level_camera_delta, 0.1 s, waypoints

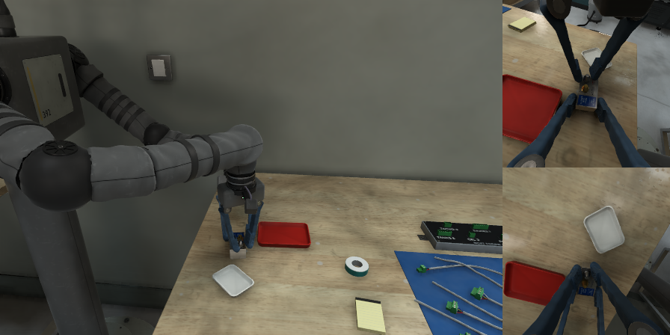R -22 482 625, 0 100 0, -91 0 -40, 18. L -37 503 687, 5 71 -70, -100 0 -8, 39. Camera 528, 0 41 91, 100 0 0

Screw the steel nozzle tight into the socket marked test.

R504500504500441500492 L501500501499501500487
